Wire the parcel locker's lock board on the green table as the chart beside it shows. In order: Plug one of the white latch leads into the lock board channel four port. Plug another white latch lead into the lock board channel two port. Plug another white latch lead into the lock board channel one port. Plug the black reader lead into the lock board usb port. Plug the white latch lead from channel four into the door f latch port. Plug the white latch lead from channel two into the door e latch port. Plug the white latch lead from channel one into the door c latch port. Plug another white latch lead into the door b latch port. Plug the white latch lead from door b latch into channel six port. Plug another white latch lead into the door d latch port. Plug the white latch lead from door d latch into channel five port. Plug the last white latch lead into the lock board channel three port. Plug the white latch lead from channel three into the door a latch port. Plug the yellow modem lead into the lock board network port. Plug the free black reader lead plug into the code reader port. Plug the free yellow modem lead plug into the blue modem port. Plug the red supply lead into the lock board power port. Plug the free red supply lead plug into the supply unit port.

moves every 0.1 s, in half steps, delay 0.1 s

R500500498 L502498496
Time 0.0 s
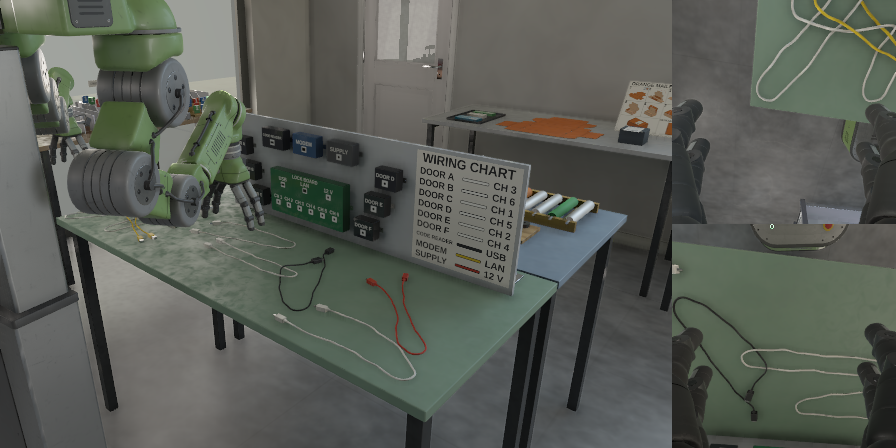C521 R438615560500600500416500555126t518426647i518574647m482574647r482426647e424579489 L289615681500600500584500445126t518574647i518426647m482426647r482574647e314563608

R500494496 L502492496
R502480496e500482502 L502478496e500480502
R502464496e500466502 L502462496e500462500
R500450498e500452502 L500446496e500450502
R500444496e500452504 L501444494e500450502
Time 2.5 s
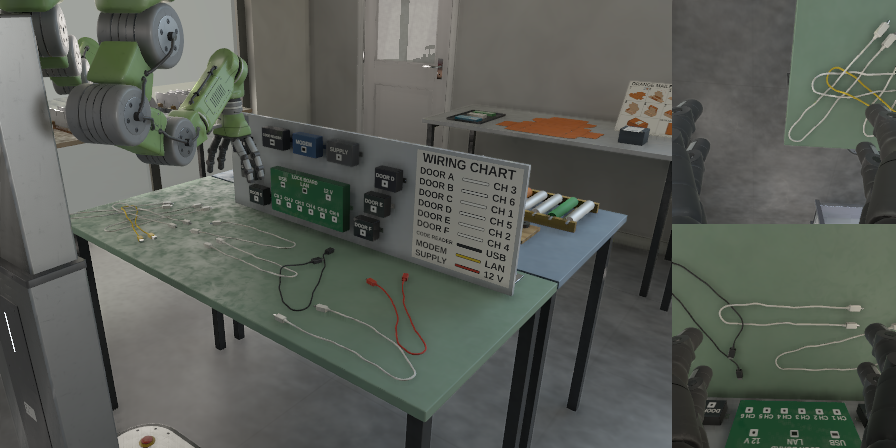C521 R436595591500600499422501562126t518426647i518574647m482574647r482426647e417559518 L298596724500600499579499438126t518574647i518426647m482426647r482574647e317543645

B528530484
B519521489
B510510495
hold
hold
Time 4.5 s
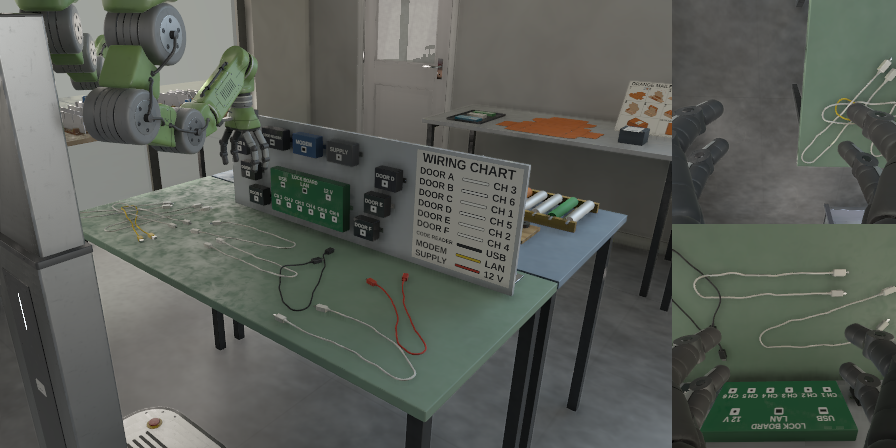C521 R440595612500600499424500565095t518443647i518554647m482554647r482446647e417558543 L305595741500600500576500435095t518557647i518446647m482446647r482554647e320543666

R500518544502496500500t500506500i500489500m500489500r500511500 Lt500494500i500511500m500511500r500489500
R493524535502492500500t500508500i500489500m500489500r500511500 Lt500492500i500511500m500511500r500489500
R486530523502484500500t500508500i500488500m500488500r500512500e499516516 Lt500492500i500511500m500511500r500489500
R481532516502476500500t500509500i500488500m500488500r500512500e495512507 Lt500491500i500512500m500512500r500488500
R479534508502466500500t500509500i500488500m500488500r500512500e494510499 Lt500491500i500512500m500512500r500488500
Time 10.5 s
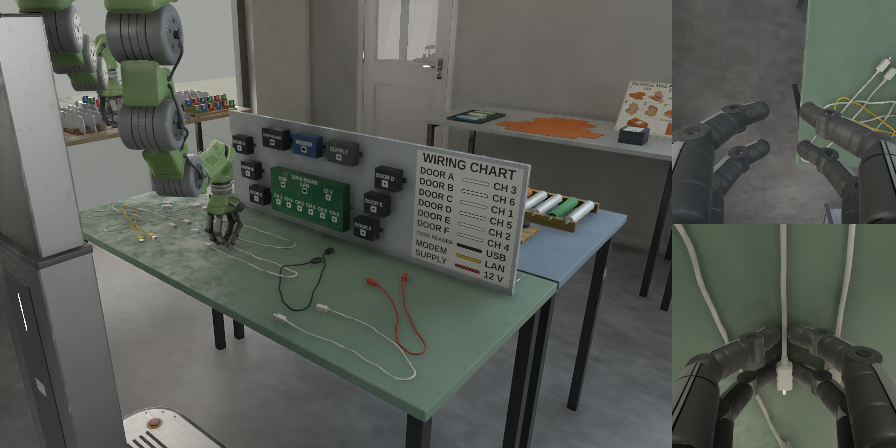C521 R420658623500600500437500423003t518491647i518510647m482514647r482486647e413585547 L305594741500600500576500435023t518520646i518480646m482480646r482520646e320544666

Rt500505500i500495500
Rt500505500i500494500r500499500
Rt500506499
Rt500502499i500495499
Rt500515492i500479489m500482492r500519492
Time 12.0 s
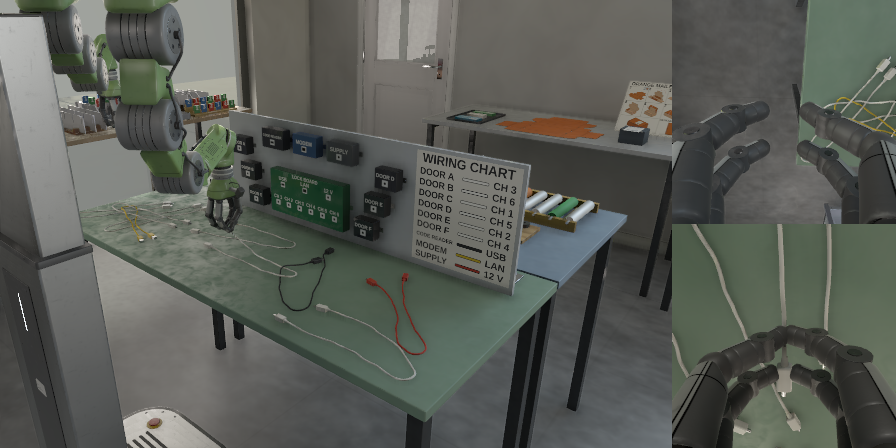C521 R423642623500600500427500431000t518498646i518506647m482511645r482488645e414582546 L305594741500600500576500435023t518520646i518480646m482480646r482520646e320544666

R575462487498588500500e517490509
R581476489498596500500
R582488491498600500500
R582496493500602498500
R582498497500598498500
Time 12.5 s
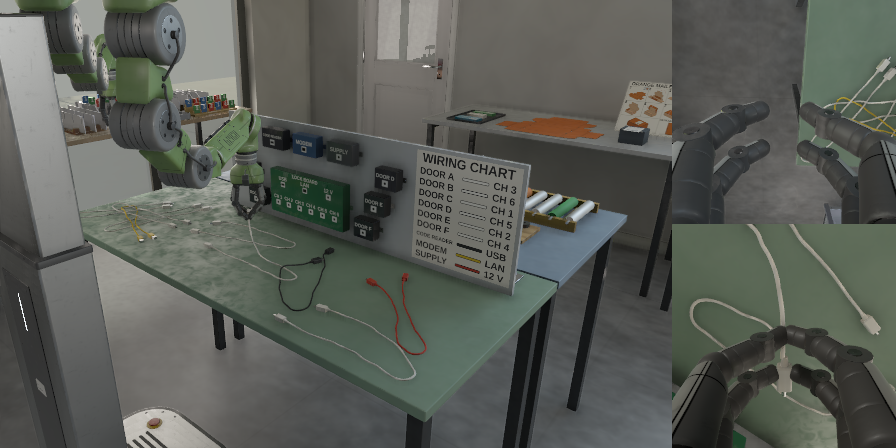C521 R440635620499600500400499496000t518498646i518506647m482511645r482488645e418579547 L305594741500600500576500435023t518520646i518480646m482480646r482520646e320544666

R584502501502590498500
R583506511502572498500
R582516519502550498500
R573524530502528498500
R558530539
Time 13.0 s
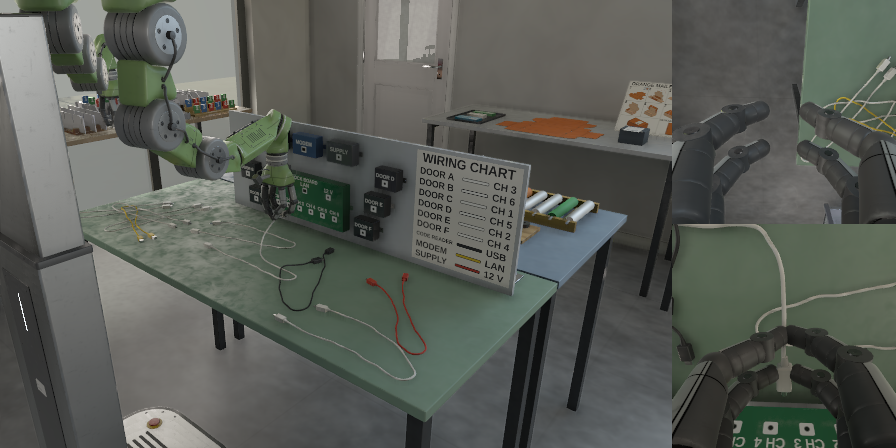C521 R464638623500600500423500564000t518498646i518506647m482511645r482488645e428575556 L305594741500600500576500435023t518520646i518480646m482480646r482520646e320544666

R540524539
R525514530502498498500
R514504517
hold
hold
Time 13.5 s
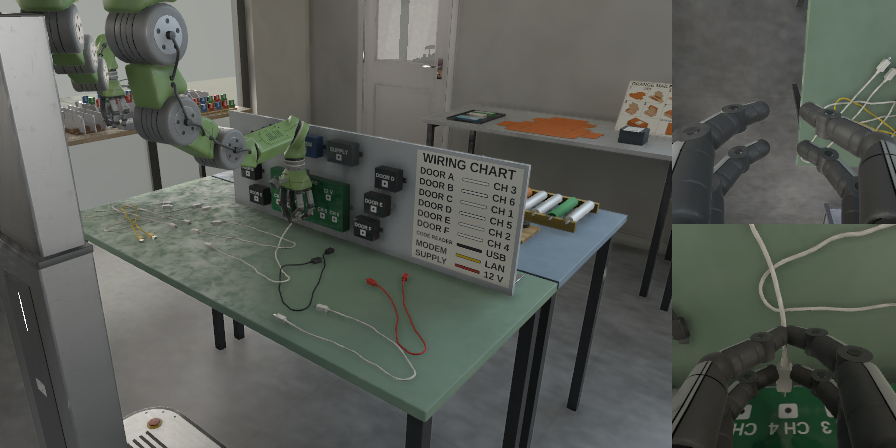C521 R472642631501600500425500566000t518498646i518506647m482511645r482488645e433573564 L305594741500600500576500435023t518520646i518480646m482480646r482520646e320544666

hold
hold
hold
hold
R500500500
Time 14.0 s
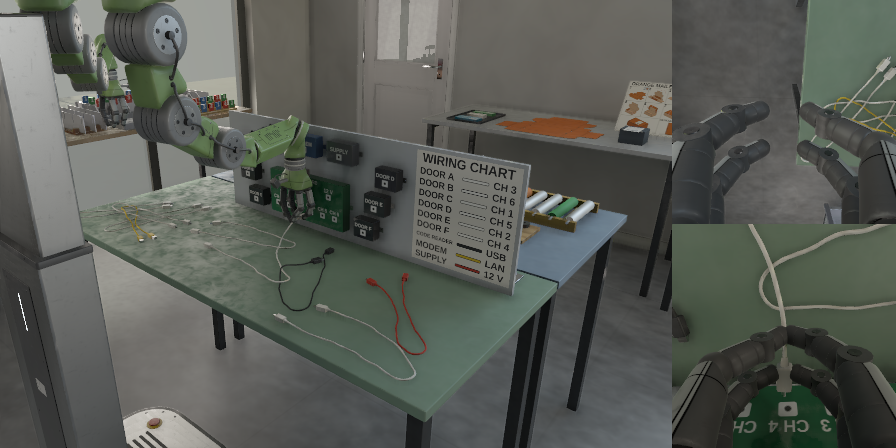C521 R472642631501600501424500566000t518498646i518506647m482511645r482488645e433573563 L305594741500600500576500435023t518520646i518480646m482480646r482520646e320544666

hold
hold
hold
R502496502502496500500
R507496507502492498500
R509496509502492498500
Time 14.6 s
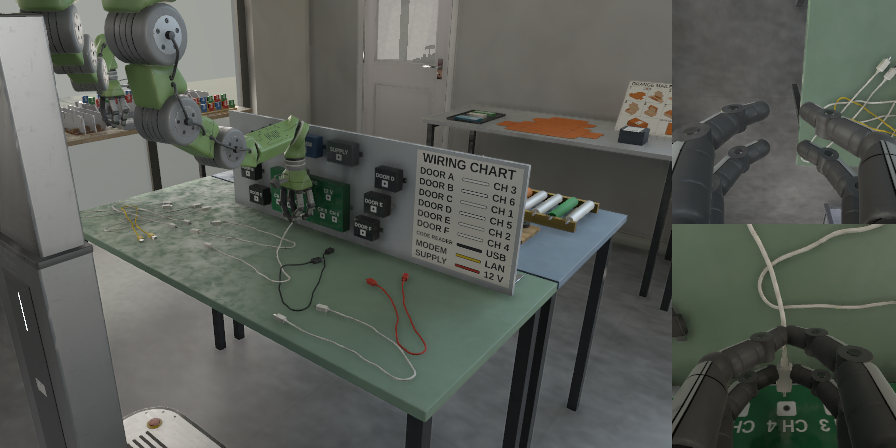C521 R472642632501600502423500564000t518498646i518506647m482511645r482488645e433573564 L305594741500600500576500435023t518520646i518480646m482480646r482520646e320544666

R507498505
R507496505
R506496503
R506496503
R506494503502500500500
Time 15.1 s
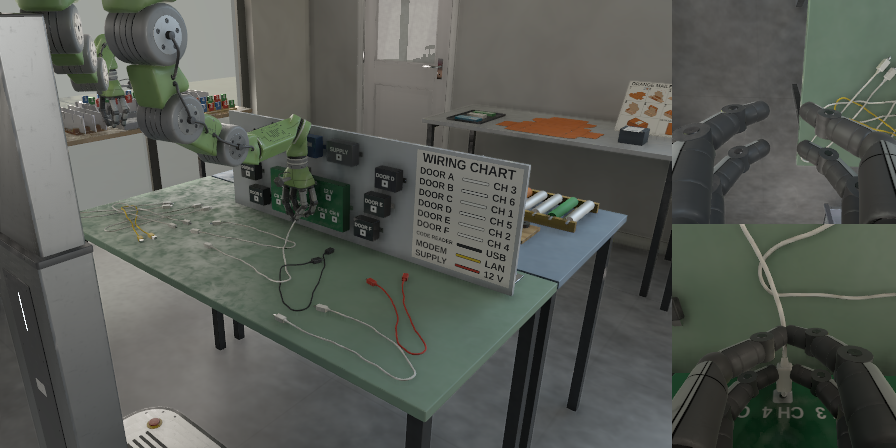C521 R474641634502600502422500562000t518498646i518506647m482511645r482488645e435572566 L305594741500600500576500435023t518520646i518480646m482480646r482520646e320544666

R508494505504500498500
R509494507
R509494509504500498500
R509496509506502497500
R511496511506502495500
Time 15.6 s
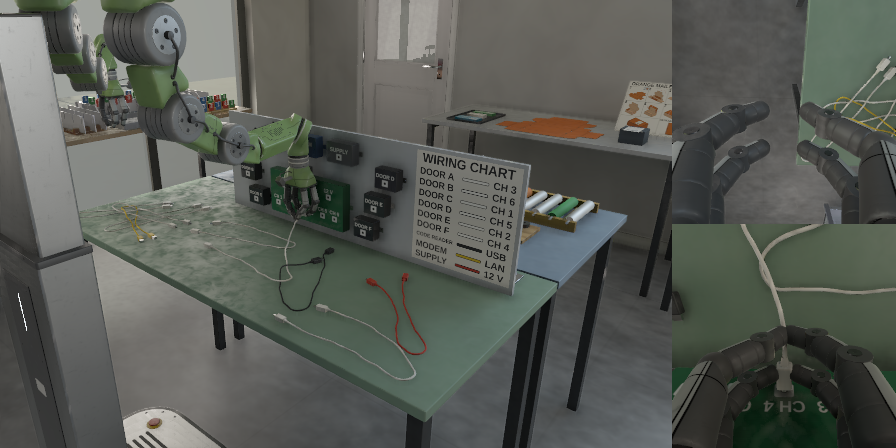C521 R475641635503600503421500562000t518498646i518506647m482511645r482488645e435572566 L304594740500600500576500435023t518520646i518480646m482480646r482520646e320544666

R511494513
R509494511504500498500
hold
hold
R504494502
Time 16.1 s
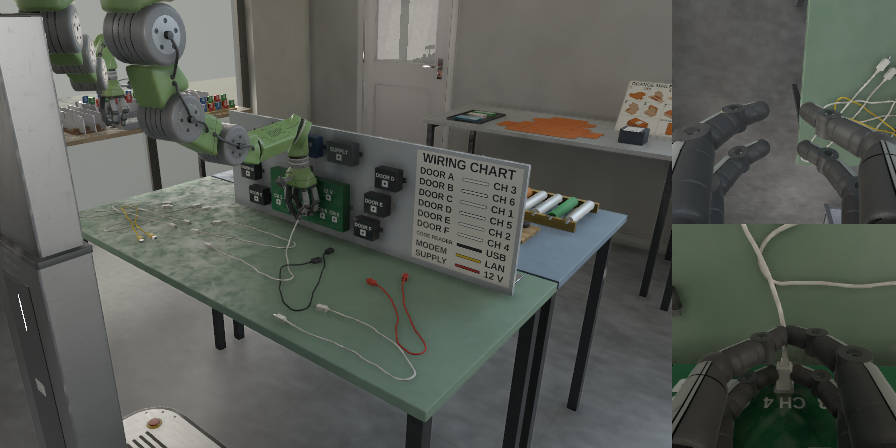C521 R476641636504600505422500562000t518498646i518506647m482512645r482488645e435572567 L305594740500600500576500435023t518520646i518480646m482480646r482520646e320544666

R500496498
R498496496
R497496494
hold
hold
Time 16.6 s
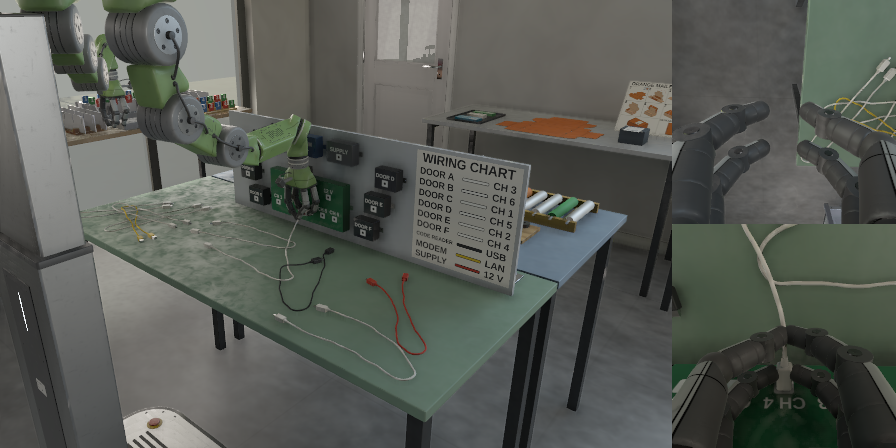C521 R476641636504600506422500562000t518498646i518506647m482511645r482488645e434572565 L305594741500600499576500435023t518520646i518480646m482480646r482520646e320544666

R498498496i500455463m500458469r500542469 L507498489
Rt500521485i500466475m500467479r500533479 L517502482500502500500
R500496498t500500497i500491493m500489495r500511495 L530508473500506500500
Rt500484501i500511500m500506501r500494501 L541512464500508500500
R500494496t500482501i500514500m500509501r500492501 L554516455500508500500
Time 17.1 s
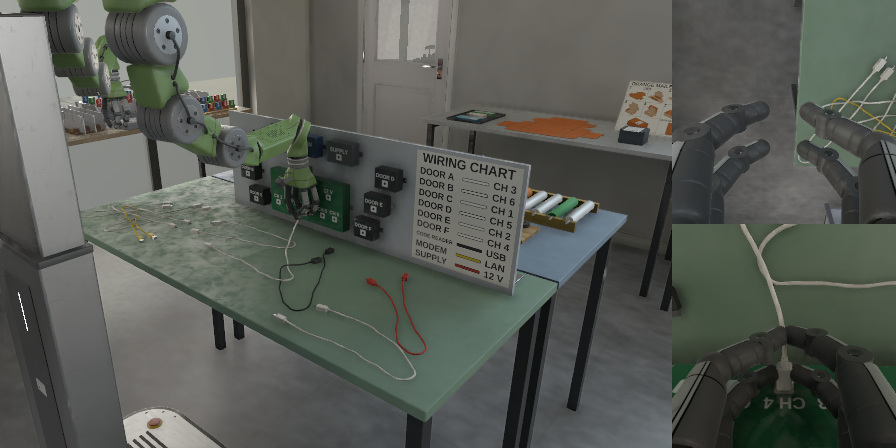C521 R476641636504600506422500562000t518496645i518506646m482512645r482488645e434572565 L308595739500600500575500434023t518520646i518480646m482480646r482520646e322548664

R500494496t500484502m500509501r500491501 L568520448500510500500
R497490492t500493501i500508501r500494501 L579524439500514500500
R493486491t500499500m500502500r500498500 L587526436500516500500
R489476485498500502500t500501500 L581526439498516500500
R484470479m500499500r500501500 L573524443498516498500
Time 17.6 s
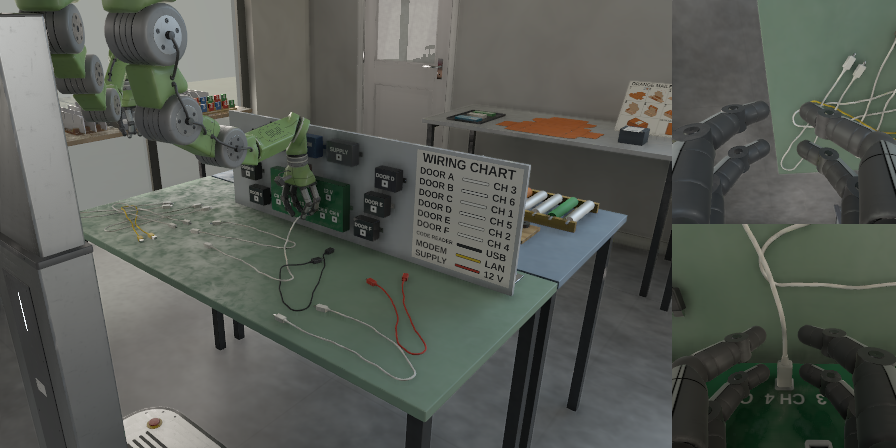C521 R475639635505600506422500562025t518479647i518519646m482521647r482479647e433573564 L325601726499600501567501426023t518520646i518480646m482480646r482520646e331566653

R477462472496500502500t500501500 L571522445498516498500
R464458457 L579524439498516498500
R462452439496498504500 L587526434500518500500
R474454416494496505500 L588528432500520500500
R497460400494494505500e481508441 L590528432500520500500
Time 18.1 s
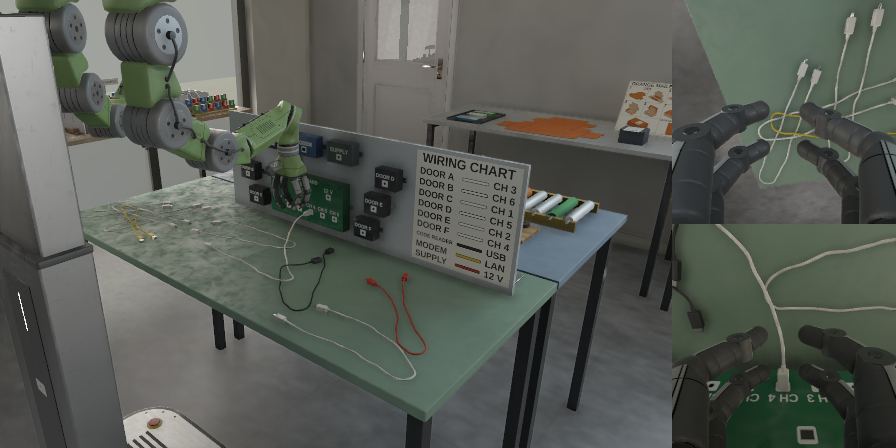C521 R468630627503600504422500562024t518480647i518520646m482520646r482480647e428573557 L345608711500600501556501417023t518520646i518480646m482480646r482520646e340574639

R519472392494490505500 L590530432498520498500
R537480392496486504500 L590530434498520498500
R549486393496482502500 L588530434498520500500
R553488395498478500500 L590528434500520500500
R555490395498476500500 L588528434500518498500
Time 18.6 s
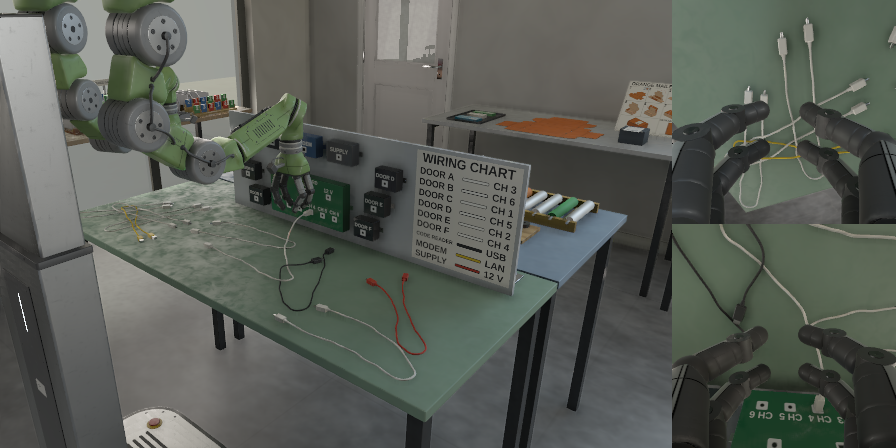C521 R474622598500600501415499552024t518480647i518520646m482520646r482480647e424575539 L371617693499600500538501408023t518520646i518480646m482480646r482520646e348581623

R555488395498474500500 L587530434500518498500
R555490395498474500500 L587530434500516498500
R555490397498472498500 L587530434500514498500
R555490397498472498500 L587530436500512498500
R555488399498474498500 L583532438498510500500
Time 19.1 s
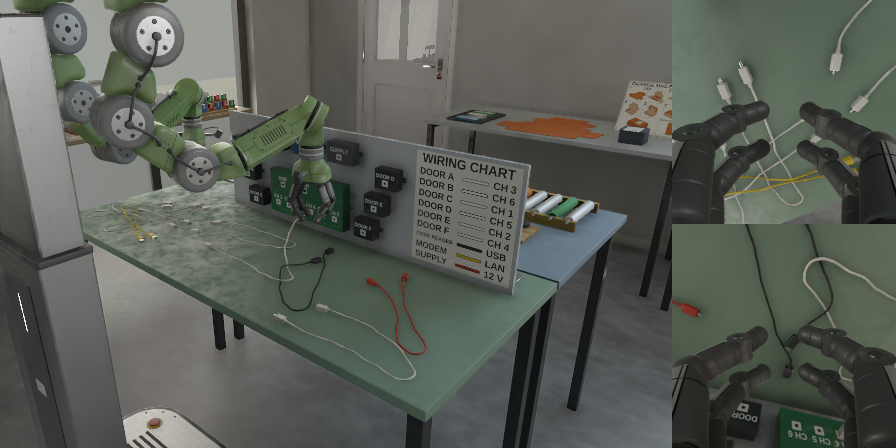C521 R488619572500600501405500531024t518480647i518520646m482520646r482480647e424576533 L393624676500600501525501403023t518520646i518480646m482480646r482520646e353585614

R557488397498474500500 L575534445498508500500
R555490399498474500500 L562538454
R555490399500472498500 L545538466
R551488401500474498500 L528538477
R548488409498478498500e537488485 L511530489
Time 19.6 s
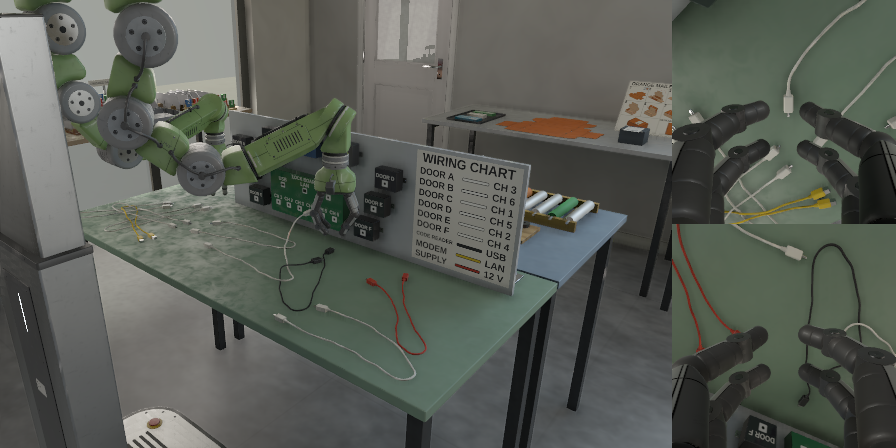C521 R502617548499600501400499509024t518480647i518520646m482520646r482480647e430576530 L409633665499600500520500402023t518520646i518480646m482480646r482520646e357586611

R541490420498480498500 L500520496
R534490435498484498500
R526492450498488498500 L496502500
R517494464498492498500 Le496476496
R510496479
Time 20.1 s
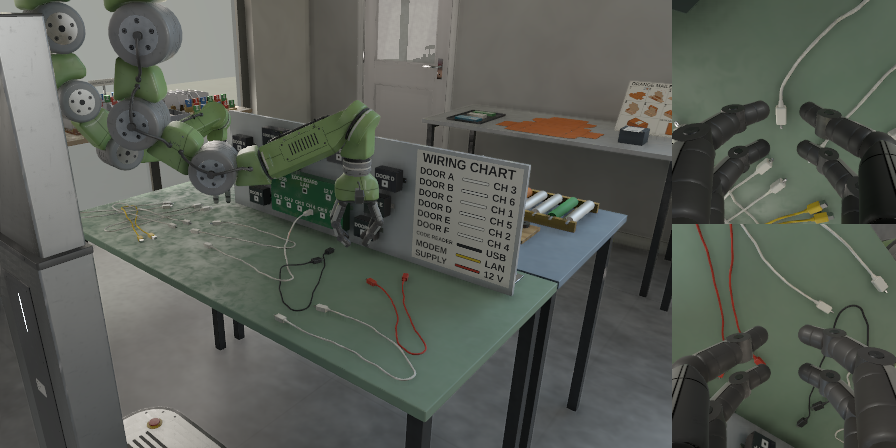C521 R512615529500600501400500493024t518480647i518520646m482520646r482480647e438574526 L411638663500600500520500402023t518520646i518480646m482480646r482520646e356586610

R503496492500498500500 L498498500e498478496
Le498478496
R496498500 Le498476496
Le498476496
Le498476496
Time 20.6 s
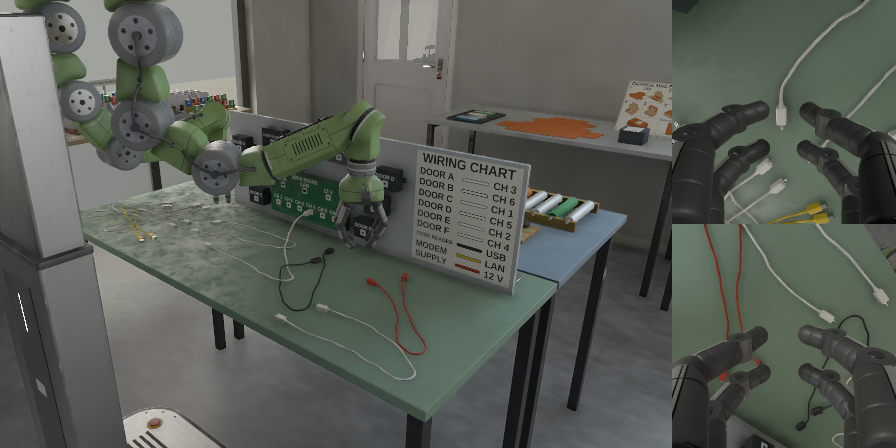C521 R514615526500600500400500491024t518480647i518520646m482520646r482480647e440574526 L411638663500600500520500402023t518520646i518480646m482480646r482520646e356586610

Le498476496
R496498500 Le498476496
Le498476496
Le498476496
Le498476496
Le498476496
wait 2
L498506500
L498516502
L496528502502498500500
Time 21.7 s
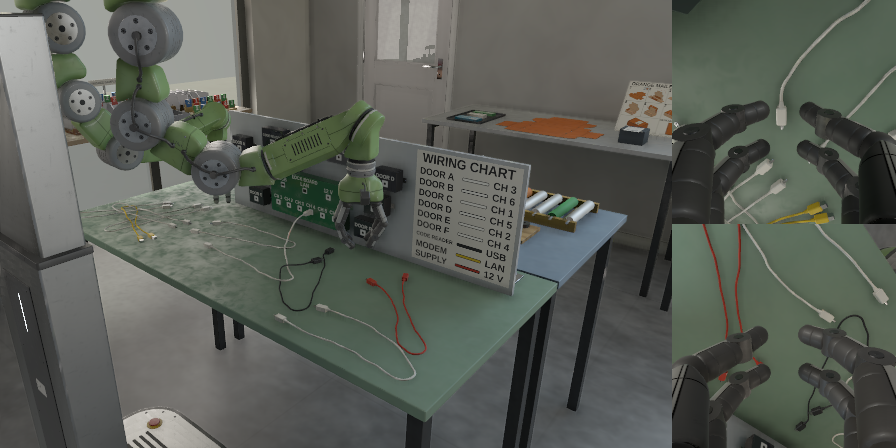C521 R513615526500600500400500491024t518480647i518520646m482520646r482480647e439574526 L411639664500600500520500402023t518520646i518480646m482480646r482520646e356586610

L496540502
L496554502500496498500
L498560502
L498556502
L498548500
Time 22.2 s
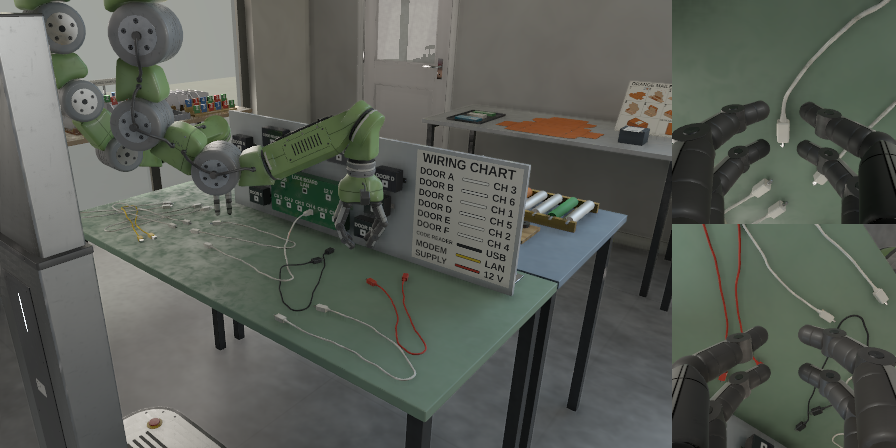C521 R513615526500600500400500491024t518480647i518520646m482520646r482480647e439574526 L411651664500600500522500403023t518520646i518480646m482480646r482520646e356587610

L496534498
L498522498
L498510500502500500500
hold
hold
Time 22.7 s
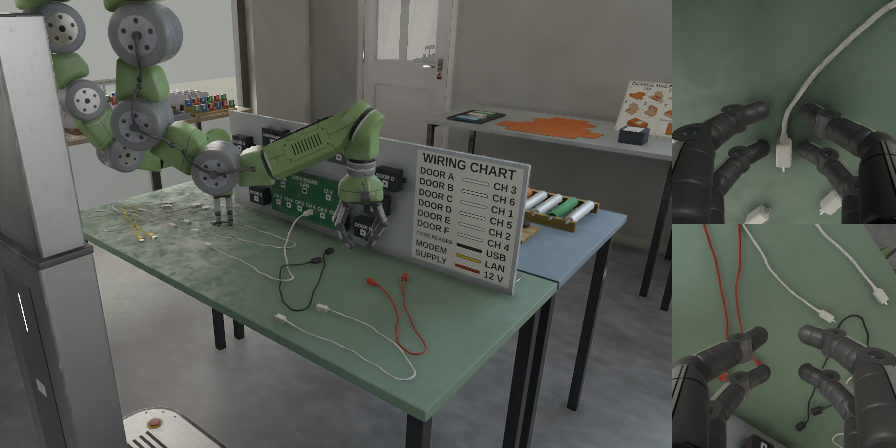C521 R513615526500600500400500491024t518480647i518520646m482520646r482480647e439574526 L411658665500600501522500403023t518520646i518480646m482480646r482520646e356588610

hold
Lt500496500i500504500m500504500r500496500
hold
Lt500495500i500504500m500504500
Lt500496500i500505500m500504500r500496500
Lt500496500m500504500r500496500
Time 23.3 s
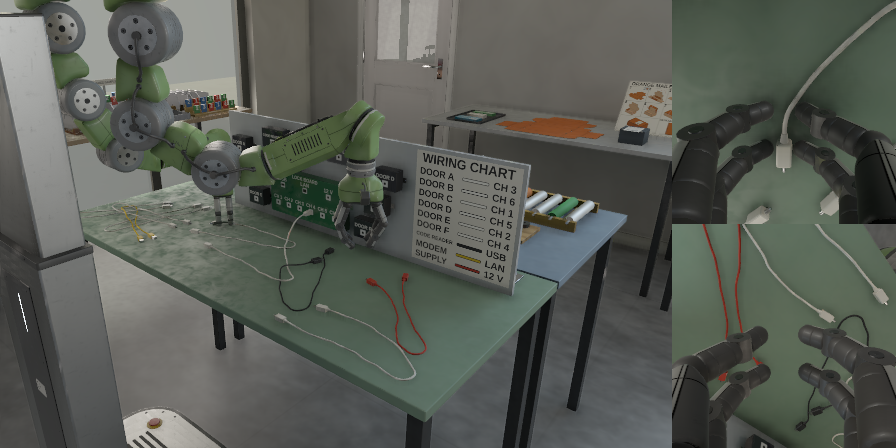C521 R513615526500600500400500491024t518480647i518520646m482520646r482480647e440574526 L411658665500600501522501403014t518515646i518484646m482484646r482516646e356588610

L496500498t500496500i500505500m500504500
Lt500496500i500505500m500504500r500496500
Lt500496500i500505500m500499500r500501500
Lt500495500i500505500m500499500r500501500
Lt500495500i500505500
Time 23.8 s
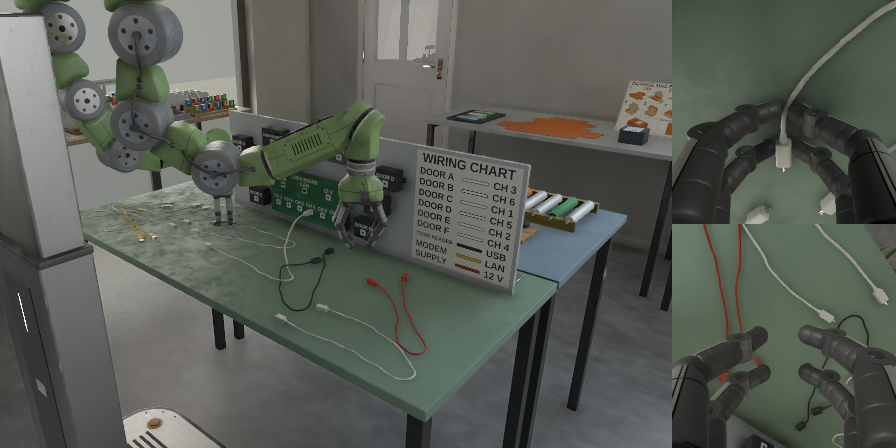C521 R513615526500600500400500491024t518480647i518520646m482520646r482480647e440574526 L411658664500600501522501403002t518509647i518491647m482486647r482514646e356588610

Lt500495500i500505500
Lt500495500i500506500
Lt500494499i500506499
Lt500493499i500507499
Lt500490495i500513493m500511496r500490496
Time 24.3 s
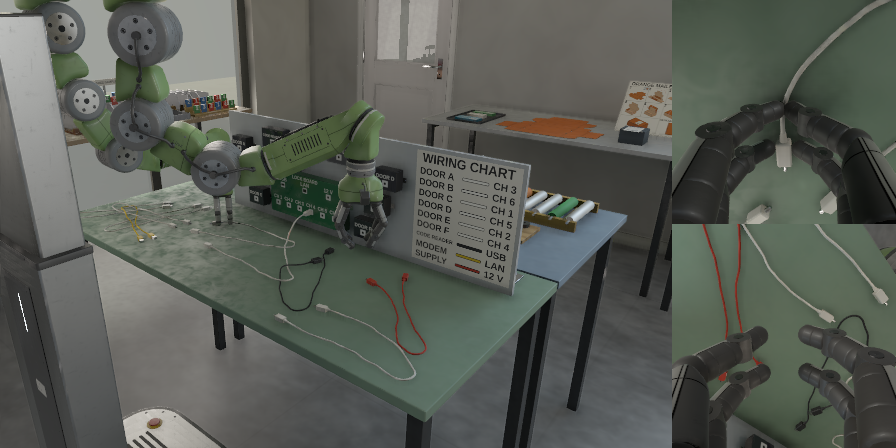C521 R513615526500600500400500491024t518480647i518520646m482520646r482480647e440574526 L411658665500600501522501403000t519506648i518493648m482485647r482515646e356588610

Lt500478487i500531481m500529485r500471486
Lt500467476i500545463m500543470r500457471
Lt500465474i500548459m500544467r500455467
L498496500i500547460r500456468
L498486500
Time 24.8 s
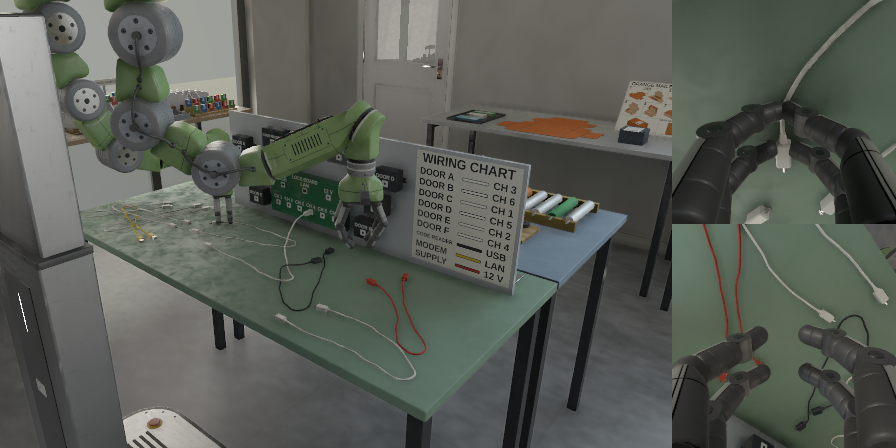C521 R513615526500600500400500491024t518480647i518520646m482520646r482480647e440574526 L411658664500600501522501403000t519503646i518494647m482488645r482511645e356588610

L498468500
L500454498
L502446496500506500500
L505448492498516500500
L515450487498528500500
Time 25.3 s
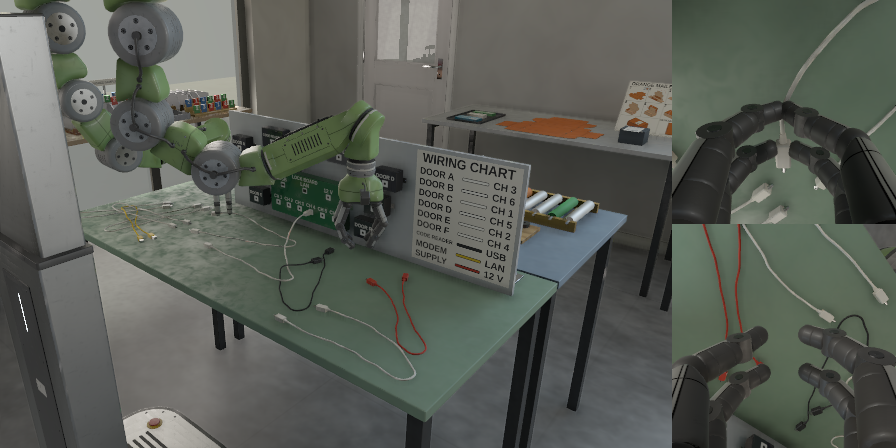C521 R513615526500600500400500491024t518480647i518520646m482520646r482480647e439574526 L412647664500600501518501402000t519503646i518494647m482488645r482511645e356587609

L522454480498542500500
L530458473500560500500
L533464467500576500500
L537472461500586500500
L536480459498592500500
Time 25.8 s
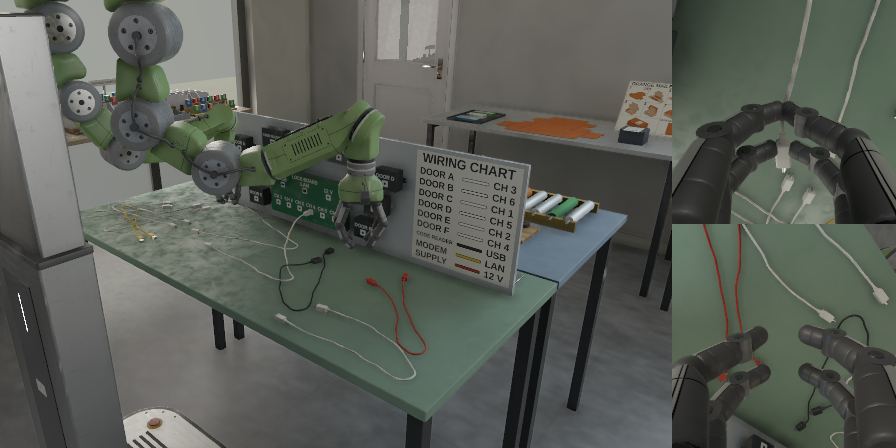C521 R513615526500600500400500491024t518480647i518520646m482520646r482480647e440574526 L420637656500600500462501407000t519503646i518494647m482488645r482511645e359586609

L536486459498596500500
R496498500 L537490461500598500500
L535494463500598500500
L533496465500598500500
L531498467498598500500
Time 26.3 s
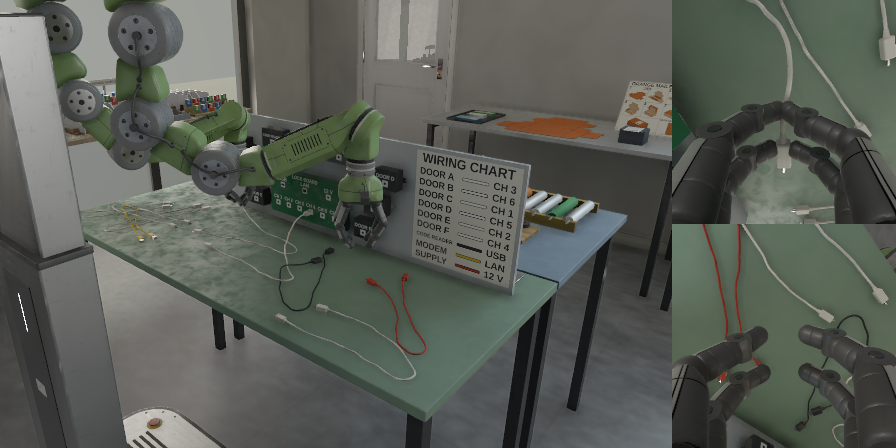C521 R513615526500600500400500491024t518480647i518520646m482520646r482480647e439574526 L428635647500600500408500460000t519503646i518494647m482488645r482511645e363585607

L532498471498598500500
L534498473500594498500
L536500477500588498500
L538502481500574500500
L543504486502560500500
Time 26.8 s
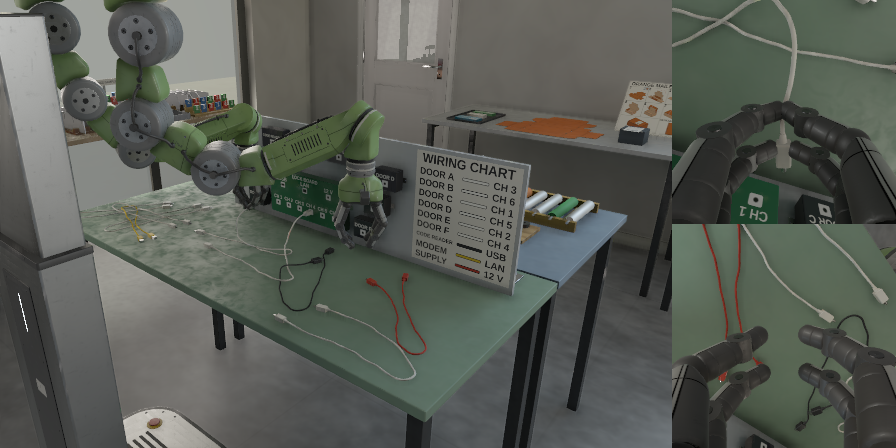C521 R513615526500600500400500491024t518480647i518520646m482520646r482480647e439574526 L439635640500600500411500545000t519503646i518494647m482488645r482511645e370583607

L544510494502544498500
L541516504502528498500
L540520519500516498500
L537524533
L532520539
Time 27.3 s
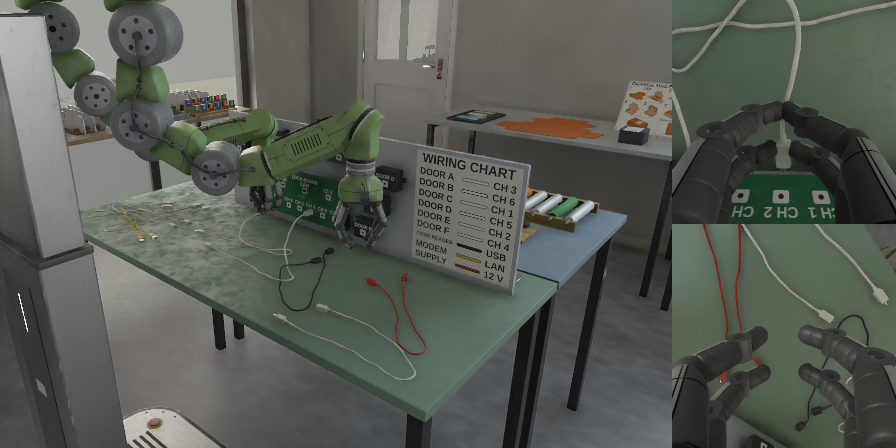C521 R513615526500600500400500491024t518480647i518520646m482520646r482480647e439574526 L449639641500600500424500565000t519503646i518494647m482488645r482511645e377579609

L523512532502500498500
L512504519
hold
hold
hold
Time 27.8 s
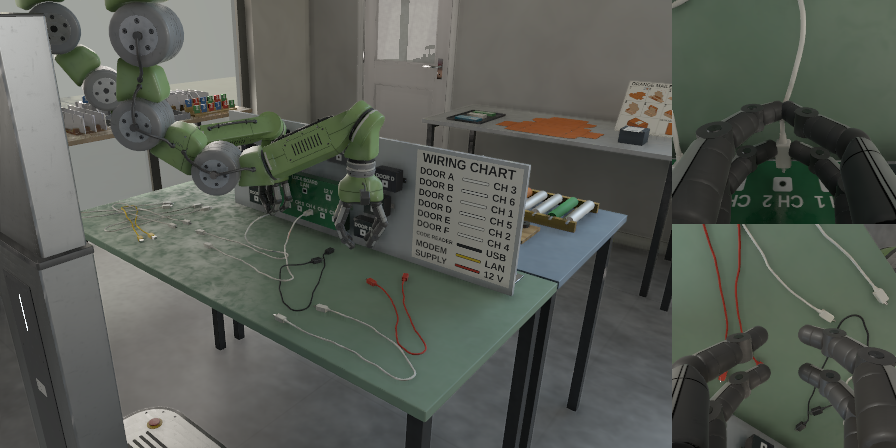C521 R513615527500600500400500491024t518480647i518520646m482520646r482480647e439574526 L454642647500600501425500566000t519503646i518494647m482488645r482511645e384575613

L498498500
hold
hold
L501496506502504498500
L505494512502508498500
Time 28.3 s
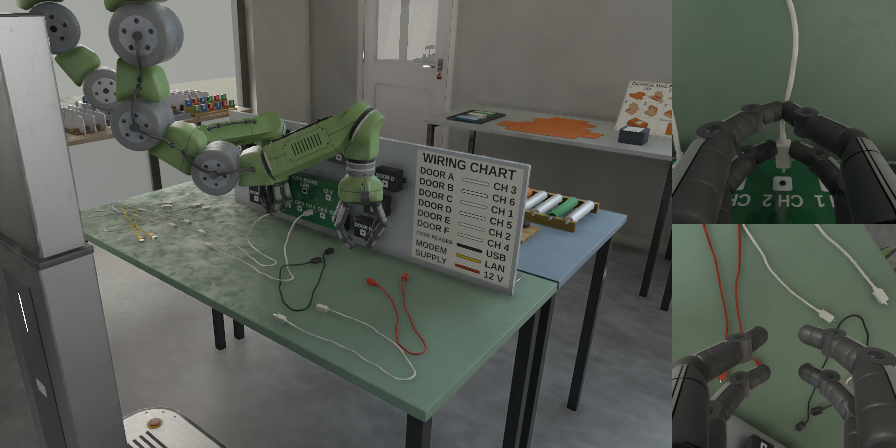C521 R513615527500600500400500491024t518480647i518520646m482520646r482480647e439574526 L454642647501600501425500566000t519503646i518494647m482488645r482511645e384575613

L505494512502508498500
L505496510
L505498508
L505496508
L503496506
